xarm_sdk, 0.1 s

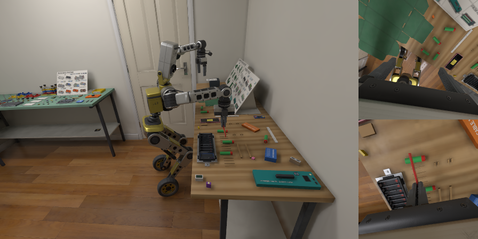R 271 -559 90, 0 0 -100, 94 -35 0, 3. L 337 -53 288, 0 0 -100, 0 -100 0, 110. Base. Camera -164 -1367 612, 18 87 -46, 96 -25 -9
right.set_servo_cartesian([270.8, -559.2, 90.2, -179.9, 0.1, 69.5])
right.set_gripper_position(23)
left.set_servo_cartesian([337.4, -53.0, 287.7, -180.0, 0.1, 0.0])
left.set_gripper_position(850)
base.move(0.0, 0.0, 0.0)

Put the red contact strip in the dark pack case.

right.set_servo_cartesian([215.1, -581.4, 88.2, -179.7, 0.1, 69.4])
right.set_gripper_position(0)
left.set_servo_cartesian([337.0, -52.9, 288.0, -180.0, 0.0, 0.0])
